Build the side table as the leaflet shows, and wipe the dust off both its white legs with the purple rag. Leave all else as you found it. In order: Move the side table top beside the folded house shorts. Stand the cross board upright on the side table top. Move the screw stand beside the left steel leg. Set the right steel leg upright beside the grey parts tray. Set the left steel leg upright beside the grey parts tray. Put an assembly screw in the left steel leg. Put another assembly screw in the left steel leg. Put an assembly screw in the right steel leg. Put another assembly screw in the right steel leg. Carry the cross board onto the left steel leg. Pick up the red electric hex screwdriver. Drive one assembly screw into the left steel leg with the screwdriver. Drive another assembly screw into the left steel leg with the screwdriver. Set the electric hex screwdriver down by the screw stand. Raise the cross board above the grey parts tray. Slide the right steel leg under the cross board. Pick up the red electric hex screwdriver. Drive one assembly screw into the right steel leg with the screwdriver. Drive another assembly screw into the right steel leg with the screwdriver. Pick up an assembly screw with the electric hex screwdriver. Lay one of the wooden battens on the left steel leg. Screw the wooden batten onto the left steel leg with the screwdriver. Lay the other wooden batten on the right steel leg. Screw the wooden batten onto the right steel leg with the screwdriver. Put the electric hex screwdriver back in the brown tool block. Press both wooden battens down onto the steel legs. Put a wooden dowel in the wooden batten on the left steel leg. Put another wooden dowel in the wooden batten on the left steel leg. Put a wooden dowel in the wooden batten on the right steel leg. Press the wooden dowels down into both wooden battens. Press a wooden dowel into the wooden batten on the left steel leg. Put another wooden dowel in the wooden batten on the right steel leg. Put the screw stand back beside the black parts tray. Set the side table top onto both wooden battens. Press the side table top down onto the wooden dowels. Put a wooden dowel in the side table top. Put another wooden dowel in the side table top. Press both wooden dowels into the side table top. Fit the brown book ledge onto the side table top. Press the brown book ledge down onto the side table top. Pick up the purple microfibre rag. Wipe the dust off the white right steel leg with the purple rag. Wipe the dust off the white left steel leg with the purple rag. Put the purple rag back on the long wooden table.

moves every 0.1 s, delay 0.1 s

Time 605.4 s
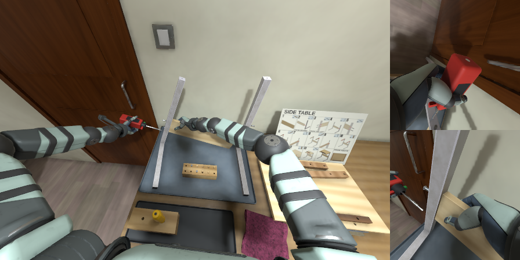C548 R474636377427568494491499600009t515529605i518551605m504549605r490548601e558582304 L418630383537502593530405490028t509486604i519448606m503444605r489438602e394557285 E506548

L495512500
L495513499
L495512499501500501500
L495512500
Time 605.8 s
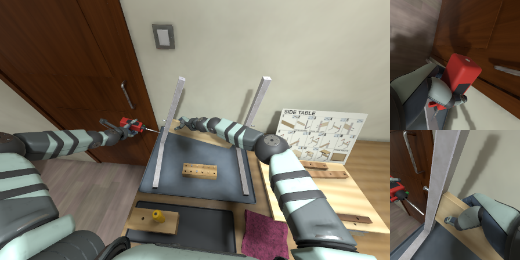C548 R474636377427568494491500600009t515529605i518551605m504549605r490548602e558582304 L416635383537501593530405489028t509486604i519448606m503444605r489438602e394560287 E506548

L495513500500499500500
L496513500
L495512500500499501500
L495512500
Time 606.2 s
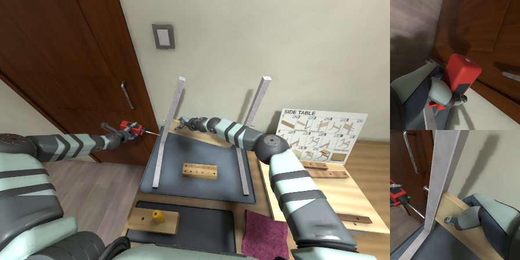C548 R474636377427568494491500600009t515529605i518551605m504549605r490548602e558582304 L413642384536501593531405489028t509486604i519448606m503444605r489438602e395565290 E506548

L495512500
L496513500
L496513499
L495512499500499501500t510448473i496531485r500509498
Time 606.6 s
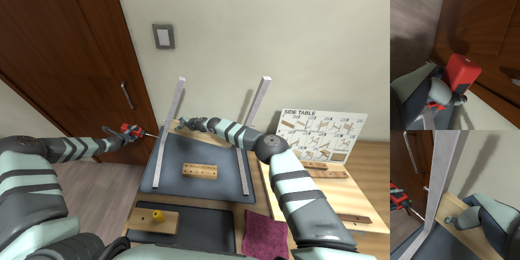C548 R474636377427568494491500600009t515529605i518551605m504549605r490548602e558582304 L411649385536501593531406489028t509486604i519448606m503444605r489438602e396570292 E506548

L495512500
L495512500
L495513500
L496513500
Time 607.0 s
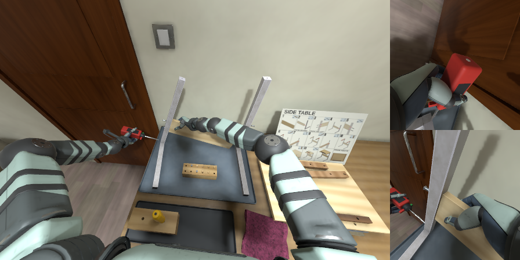C548 R474636377427568494491500600009t515529605i518551605m504549605r490548602e558582304 L408654385535501594532406489028t509486604i520448606m503444605r489438602e397573293 E506548

L495512500
Rt500546466i497470482 L495511500500499501500
L496510499
L498506499
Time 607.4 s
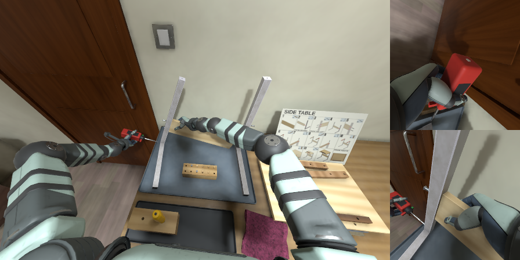C548 R474636377427568494491500600009t515529605i518551605m504549605r490548602e558582304 L406661385534501594532406489028t510486604i520448606m503444605r489438602e399580295 E506548

L499503499
hold
hold
hold
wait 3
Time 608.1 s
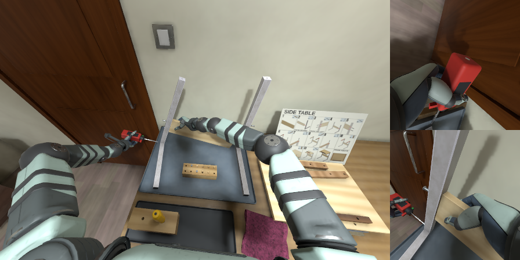C548 R474636377427568494491500600009t515528605i518551605m504549605r490548602e558582304 L405662386534501594532406490028t511487604i519447606m503444605r489439601e400581295 E506548

hold
L499495499
L498490499
L497480499
L499470499
L505464499
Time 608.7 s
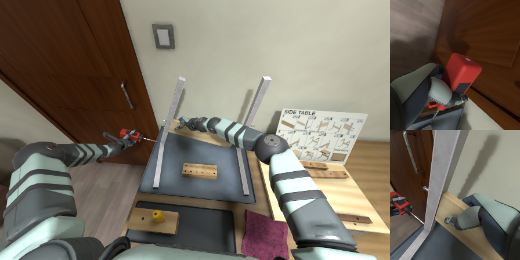C548 R474636377427568494491500600009t515528605i518551605m504549605r490548602e558582304 L404656385534501594533406490028t510486604i520448606m503444605r489439601e397575293 E506548

L512462498
L516460498
L517461498
L517461498
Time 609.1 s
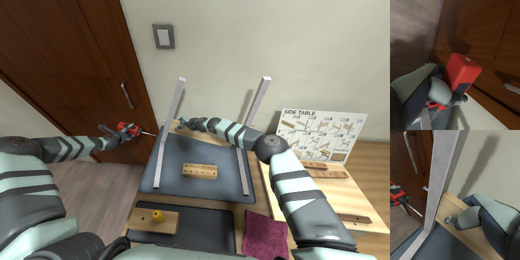C548 R474636377427568494491500600009t515528605i519551605m504549605r490548602e558582304 L408642385534502594533406490028t510486604i520448606m503444605r489439601e394566289 E506548

L517462498
L516467498e503480496
L515475498e505484499
L513486498e505491502
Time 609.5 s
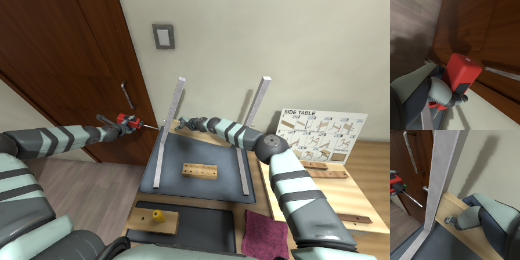C548 R474636377427568494491500600009t515528605i519551605m504549605r490548602e558582304 L415627385534502594533406490028t510486604i520448606m503444605r489439601e394556285 E506548

L510495499
L506498499
L503499499
hold
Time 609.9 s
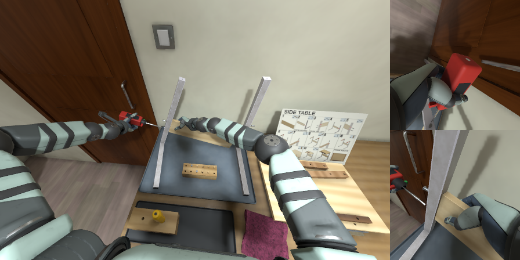C548 R474636377427568494491500600009t515528605i519551605m504549605r490548602e558582304 L419624384534502594533406490028t510486604i520448606m503444605r489439601e395553285 E506548

hold
hold
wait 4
L502498498
L502498498500500499500
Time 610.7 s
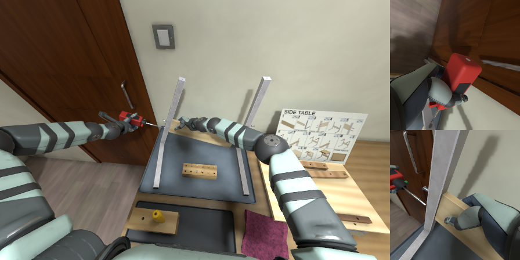C548 R474636377427568494491500600009t515528605i519551605m504549605r490548602e558582304 L419624384534501594533406490028t510486604i520448606m503444605r489439601e395554285 E506548

L503498498
L503498497500499498500
L504499497
hold
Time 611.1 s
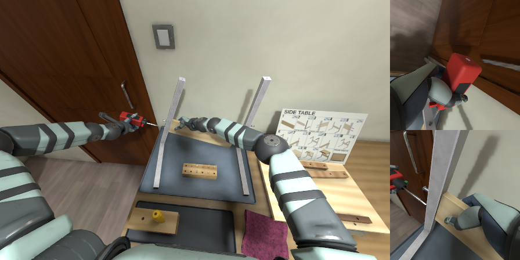C548 R474636377427568494491500600009t515528605i519551605m504549605r490548602e558582304 L420624384533500594531405490028t510486604i520448606m503444605r489439601e395554285 E506548

L503499499
L503499499
L503500499
L503500499
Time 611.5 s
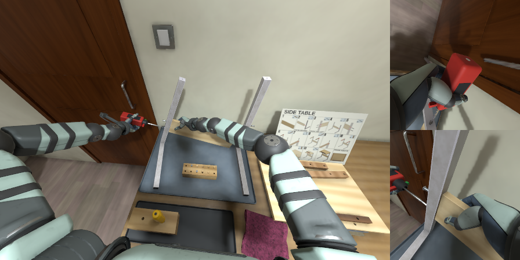C548 R474636377427568494491500600009t515528605i519551605m504549605r490548602e558582304 L421625384534501594531405490028t510486604i520448606m503444605r489439601e395554286 E506548

L503499500
L503499500
L502499499
hold
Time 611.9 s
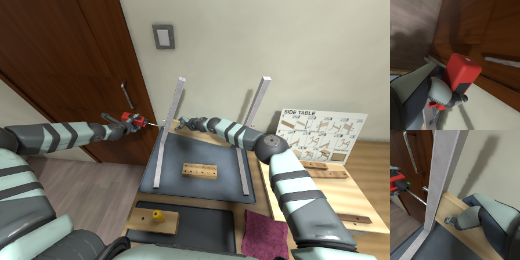C548 R474636377427568494491500600009t515528605i519551605m504549605r490548602e558582304 L422625384534500594531405490028t510486604i520448606m503444605r489439601e395554286 E506548

hold
hold
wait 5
L502499499
L503500499
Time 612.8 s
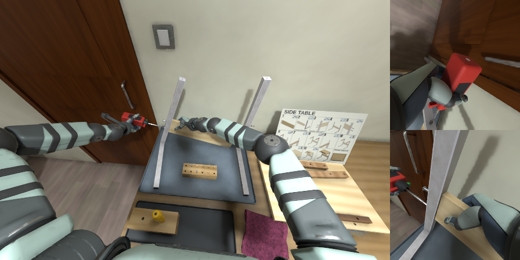C548 R474636377427568494491500600009t515528605i519551605m504549605r490548602e558582304 L422625384534500594530405490028t510486604i520448606m503444605r489439601e395554287 E506548

L504500499
L505500499
R499499498 L506500499
R497498498 L506500498
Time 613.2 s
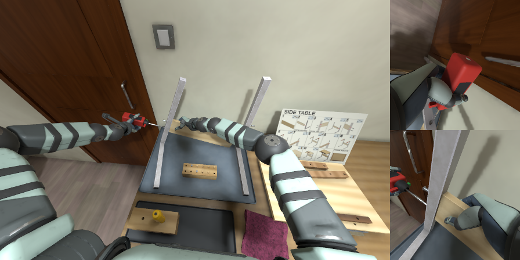C548 R475636377427568494491500600009t514528605i519551605m504549605r490548602e558582304 L422626385533500594530405489028t511486604i520448606m504444605r489439601e396554287 E506548

R496498498 L507500498
R495498498 L507501498
R494497498 L507501498t507448473i495531485r501509497
R494497498 L506500499
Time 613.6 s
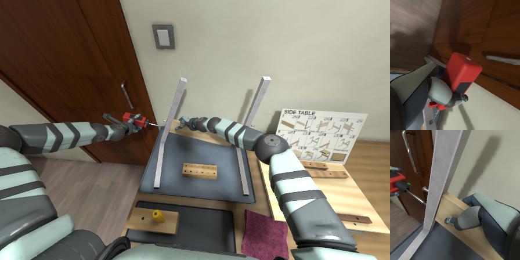C548 R475636377427568494492500600009t512528605i518549605m504549605r490549602e558582304 L423626384533501594531405490028t512486604i520447606m504445605r489439601e396554288 E506548

Ri497473485 L506498499
R494498496
L507498499
hold
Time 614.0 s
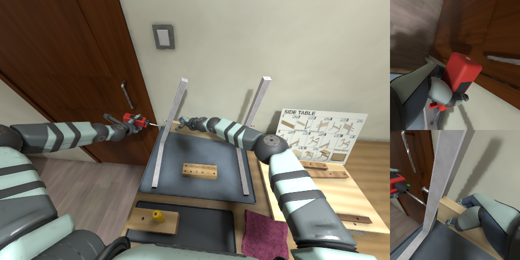C548 R475636378427568495492499600009t509527604i518548604m504550605r490550602e558582304 L423627384533502595531405491028t512486604i520448606m504445605r489439601e397554288 E506548

R495498496499498501500
Lt504449473i495531484m500511495r500508498
hold
R494500495t508547467r500494498 L506498499
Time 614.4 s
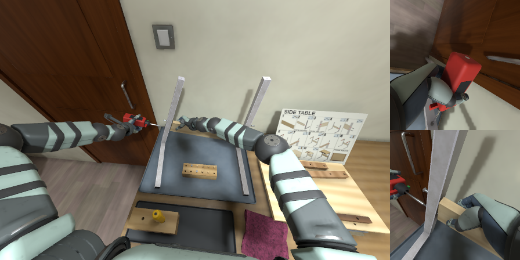C548 R475635378427568496493498600010t508527604i518548604m504551605r490552603e558582304 L424627384533502595531405491026t513486604i520448606m504446604r489439600e397554288 E506548

Lt502455476i495531485m500504498r501509498
Lt501460480i495530486m500503499r501508498
Rt509547467
hold
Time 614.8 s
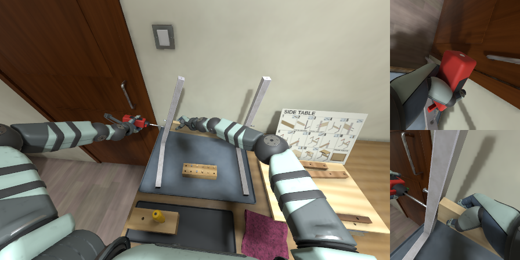C548 R475635378427568496493498600010t508527604i518548604m504551605r490552603e558582304 L424626384533502595530405491014t514477602i520448605m503452602r490443600e397554288 E506548

hold
hold
Rt510547467 Lt500460480m500503500r500508498
L506500498
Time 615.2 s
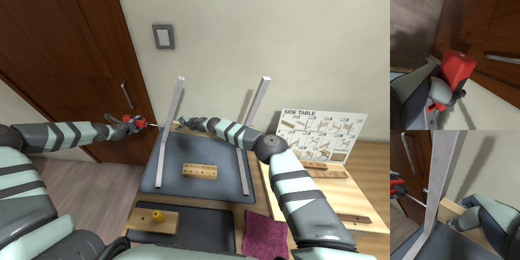C548 R475635378427568496493498600009t508527604i518549605m504551605r490552603e558582304 L424626384533501594530405491015t514477602i520448605m503452602r490443600e397554288 E506548

hold
L507500498
Rt511547467r501493498
hold
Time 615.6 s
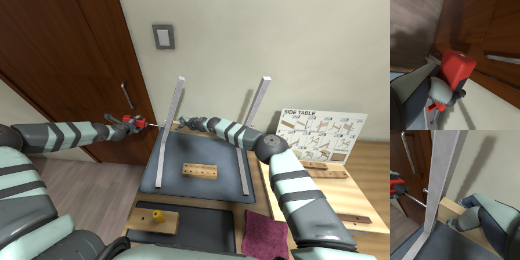C548 R475635378427568496493498600010t509527604i518549605m504551605r490552603e558582304 L424626384533501595530405491015t514477602i520448605m503451603r489443600e397554288 E506548

L507500499
L508500499t499460480r501508498
Rt512548466i497474485
hold
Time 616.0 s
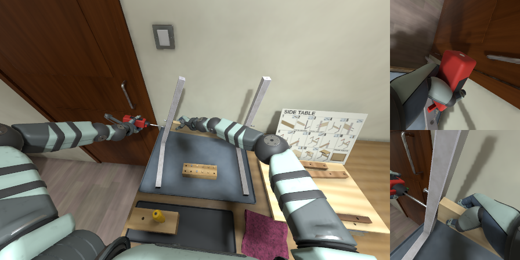C548 R475635378427568496493498600010t509527604i518548605m504551605r490552603e558582304 L424627384532501595530405491014t514477602i520448605m503452603r490444600e397554289 E506548

hold
hold
hold
hold
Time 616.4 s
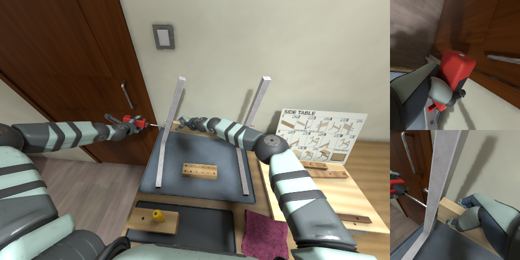C548 R475635378427568496493498600010t509527604i519548605m505551605r491552603e558582304 L424627384532502595530405492014t514477602i520448605m503452603r490444600e397554289 E506548

hold
Rt513548465r500493497
hold
hold
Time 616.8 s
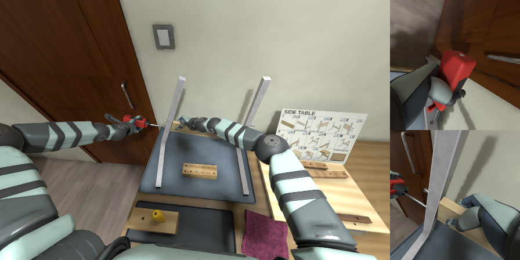C548 R475635378427568496493498600010t510527604i519548605m505551605r490552603e558582304 L424627384532502595530405491014t513477602i520449605m503452603r490444600e397554289 E506548

R494499495 L505499498
R496500495 L503498499
R497500495 L501497499t498461481r500508497
R498500495 L500497498
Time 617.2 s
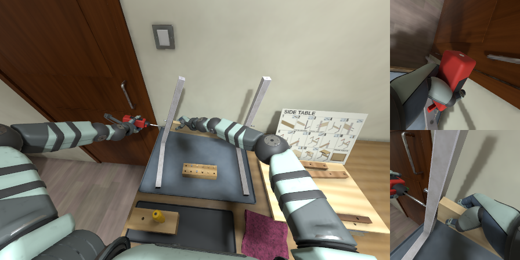C548 R475635378427568496492498600010t511527604i519549605m505551605r490552602e558582304 L424626384533502594530405491014t513477601i520449605m503452603r490445600e397554288 E506548

L500498498
R499501495t513548464r500494498 L500498498
hold
hold
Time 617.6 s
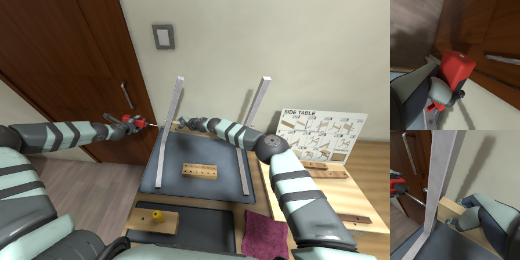C548 R474635377427568496492498600010t511527605i519549605m505551605r490552602e558582304 L423626384532501595530405491014t511476601i520449605m503452603r489445599e396554287 E506548

hold
hold
hold
hold
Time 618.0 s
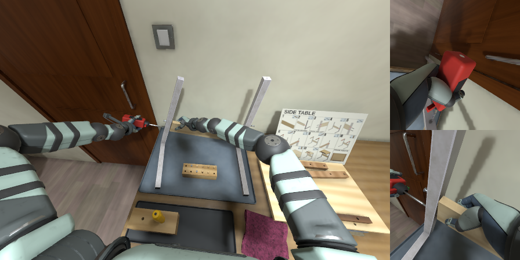C548 R475635377427568495492498600010t512527605i519549605m505551605r490552602e558582304 L423626384533501595530405491014t511476601i520449605m503452603r489445599e396554287 E506548

hold
hold
hold
hold
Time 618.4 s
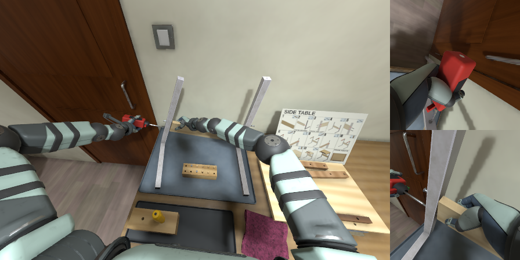C548 R475635377427568495492498600010t512527605i519549605m505551605r490552602e558582304 L423626384533501595529405491014t511476601i520449605m503452603r489445599e396554287 E506548

hold
Rt513548464
hold
hold
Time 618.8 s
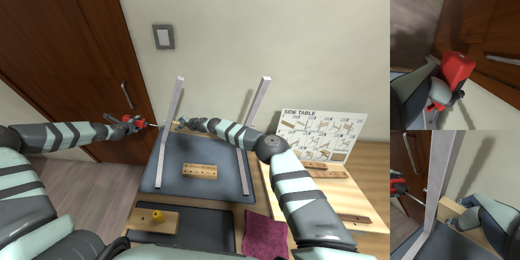C548 R475635377427568495492498600010t512527605i519549605m505550605r490552602e558582304 L423626384533501595529405491013t511476601i520449605m503452603r489445599e396554287 E506548

hold
hold
L501498496502500502500
L501496494502498503500
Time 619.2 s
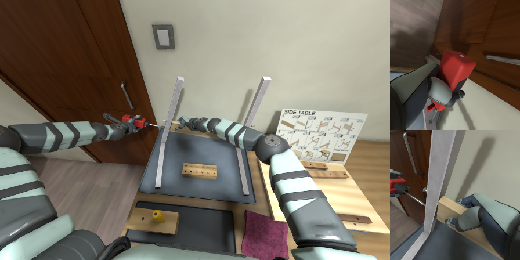C548 R475635377427568495492498600010t512527605i519549605m505550605r490552602e558582304 L423626384532501595530405491013t511476601i520449605m503452603r489445599e396554287 E506548

L502495493502497504500
L502495494502498504500
L503497496
L504500497501500502500
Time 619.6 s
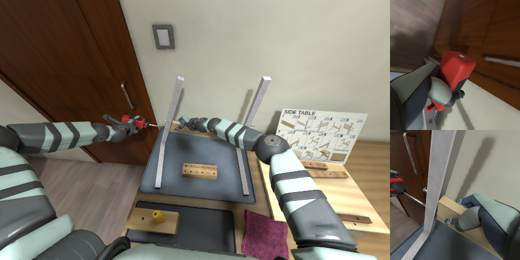C548 R475635377427568495491498600010t512527605i519549605m505550605r490552602e558582304 L423624382528500596533406491013t511476601i520449605m503452603r489445599e396553287 E506548

R498500497 L506501498
R496499497 L507501499
R495499497497499501500 L507500499
R494498497496498501500t514548463r500493497 L508500500
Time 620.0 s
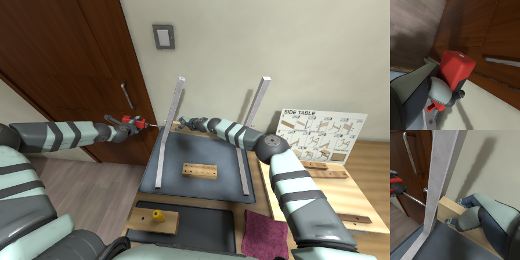C548 R475636378427568496492498600010t512527605i519549605m505550605r490552602e558582305 L424625382527501596534406491013t511476601i520449604m503452603r489445599e397553288 E506548

R492498497495497500500 L508501500
R491497497495497500500 L509501499
R491497496495497501500
R492497496495497501500
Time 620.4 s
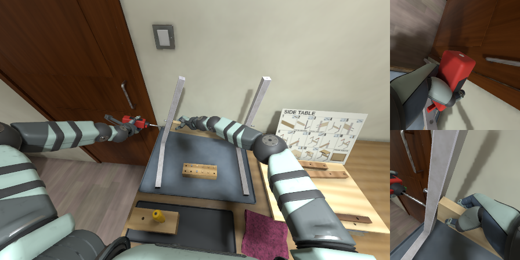C548 R475636378427568492491502600010t512527605i519549605m505551605r490552602e556582304 L424625382527501596534406492013t512476601i520449604m503452603r489446599e398553288 E506548

R492497495494496501500 Lt507460477i496532484m501506496r500502501
R492497495494496501500 L509501498
R492497495494496501500
R492497495494496501500 L510498500t503461478m500503499r501505499
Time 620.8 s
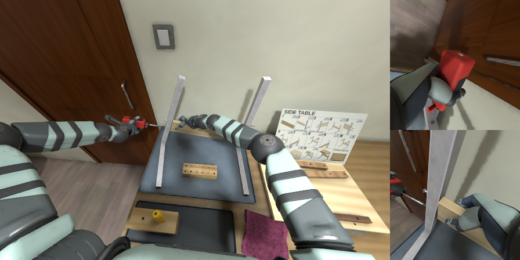C548 R475635379427568489490506599010t512527604i519549605m505551605r489552602e554582304 L424626382527502596535407492011t516475601i519449604m504453601r489445601e398553288 E506548

hold
hold
hold
Lt501461478m500503499r500505499
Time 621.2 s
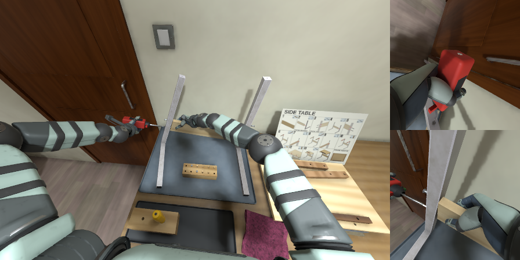C548 R475635379427568488490507599010t511527604i519549605m505551605r489552602e553582304 L425626382527502596535407492012t516475601i518449604m504453601r490445601e398553288 E506548

hold
hold
hold
hold
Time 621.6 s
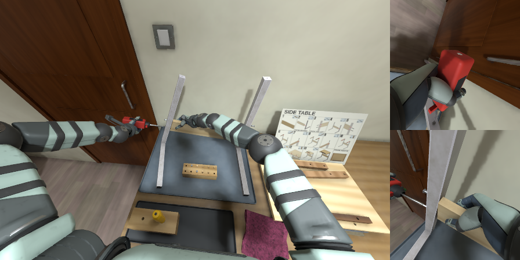C548 R475635379427568488490507599010t511527604i519549605m505551605r489552602e553582304 L425626382527502596535407492012t516475601i518449604m504453601r490445601e398552288 E506548

Rt515548463i497474486m500482491 Lt500461479r500506498
hold
Rm501483492
Ri498474485m504485493
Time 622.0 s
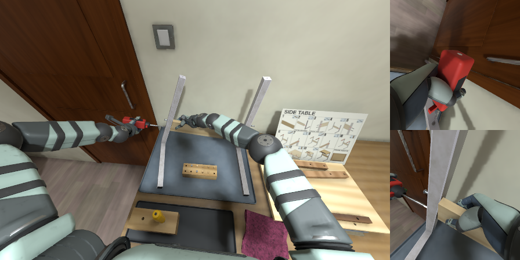C548 R475635379427567487489507599010t510527604i518549605m500552606r489552602e553582304 L425626382527503596535407493012t515475601i518449604m504453601r490446600e398552289 E506548

hold
Rm501481491r501492497 Lt500461479m500502500
hold
Rm502482491
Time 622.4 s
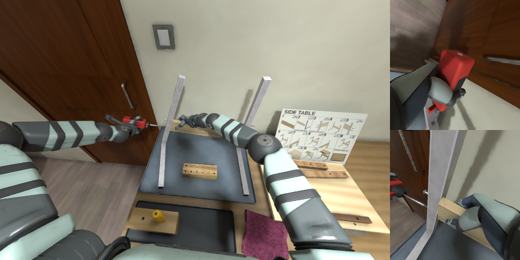C548 R474635379427567487489507599010t511528604i518549605m501552606r490553602e553582304 L425626382527502596535407492012t515475601i518449604m504453602r490446600e398552289 E506548

Rt516548463m503483492r501493498 L509498499
hold
L510498500t499462479i497531485m500503499r501506498
hold
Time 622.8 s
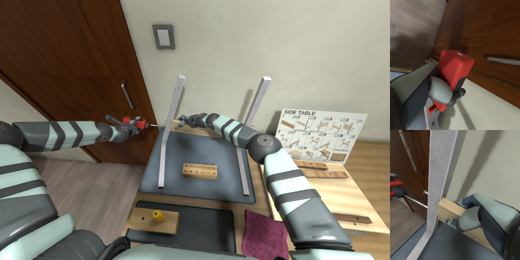C548 R474635379427567487489507599010t511528604i518549605m501553606r490553602e553582304 L425626382527503596535407493012t515475601i518449604m504453602r490446600e398552289 E506548

hold
R494499494
hold
hold
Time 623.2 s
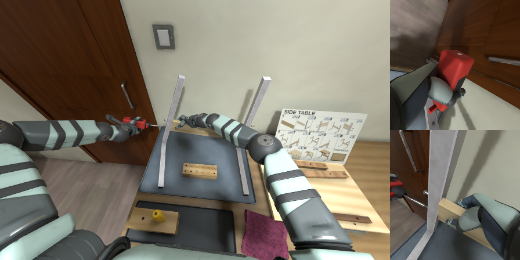C548 R474635379427567488489507599011t510528604i518549605m500553606r490553602e553582305 L425626382526504596535406494011t515475601i518449604m504453602r490446600e399552289 E506548

L510497501t498462480i497530486m500502499
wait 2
L510498500
Rm504482491 Lt505461478i497532484m500505497r500503500
L511498500
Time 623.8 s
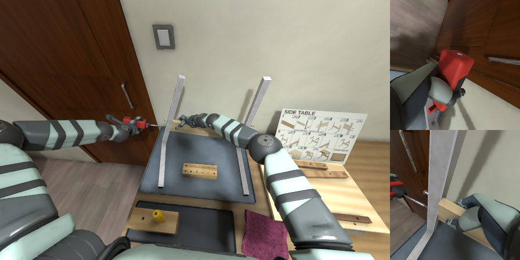C548 R475635379427567488489507599010t511528604i518549605m501553606r490553602e554582305 L425626382526504596535406494011t515475601i518449604m504453602r490446600e399552289 E506548

Rm502481489 L511498501
Rm497478487
hold
Ri498474486m502481490
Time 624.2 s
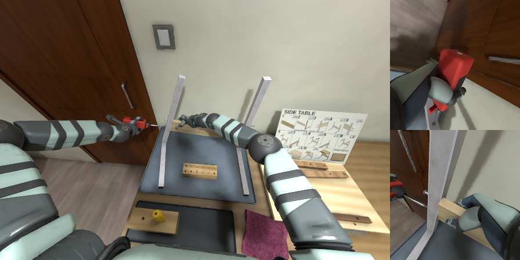C548 R475635379427567487489507599010t510528604i518549605m503552606r490553602e553582304 L425626382527504596535407494010t517474601i518449604m503454601r490446601e399552289 E506548

hold
hold
R495500493m503482491r500493497 L508496501
R496501493 L505495500
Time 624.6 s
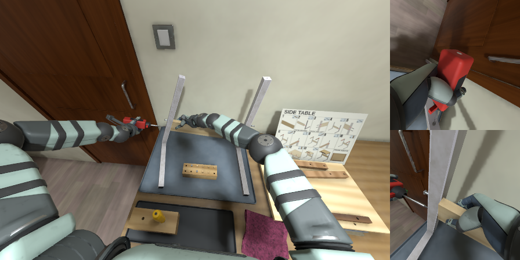C548 R475635379427567487489507599011t510528604i518549605m500553606r490553602e554582304 L425626382527503596535407493010t518474601i518449604m503454601r490446601e399552289 E506548

R498501494 L503495500
R499501494 L502495500
L502494501
R499502495 L501495501
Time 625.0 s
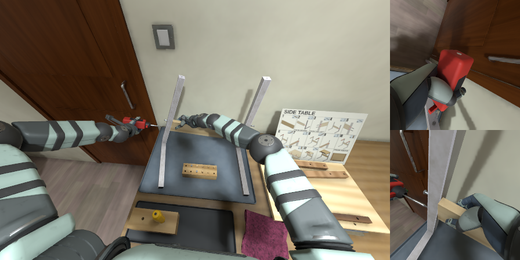C548 R474635378427567487488506599011t511528604i518549605m500553606r489553602e554582304 L425626382527503596535407493010t516474601i518449604m503454601r490445601e398552288 E506548

L501495500
R500501495
hold
Rm504481490r500494498
